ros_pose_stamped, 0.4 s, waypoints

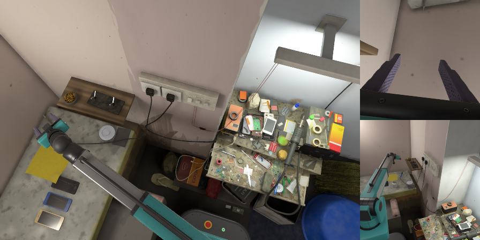R 385 955 893, 35 77 -54, -91 41 0, 79. Camera 134 214 2075, 36 11 -93, 30 -96 0
pose: {position: {x: 0.3851, y: 0.9546, z: 0.8933}, orientation: {x: -0.475, y: 0.737, z: 0.260, w: 0.405}}
gripper: {position: 0.0790}

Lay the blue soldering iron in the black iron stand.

pose: {position: {x: 0.3852, y: 0.9543, z: 0.7889}, orientation: {x: -0.475, y: 0.737, z: 0.259, w: 0.405}}
